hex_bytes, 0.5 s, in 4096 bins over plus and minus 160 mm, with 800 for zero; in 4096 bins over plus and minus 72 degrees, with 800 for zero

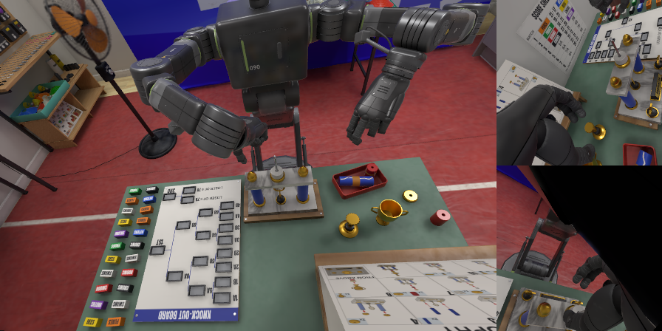R -86 453 380, -3 100 4, 29 -3 96, 40, tips 15 19 124, 23 74 125, 6 74 125, -10 40 66, -21 39 60. L 201 460 406, 0 100 0, 70 0 71, 40, tips 15 -20 124, 24 -74 125, 6 -75 125, -10 -40 66, -22 -39 59. Base. Camera 1641, -15 80 59, 98 18 0

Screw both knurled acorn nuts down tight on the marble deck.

84F7E09888347D255294F800800800800800800800800800800800800800800800A3852B9D68017F83E3955800800800800800800800800800800800800800800800800800800
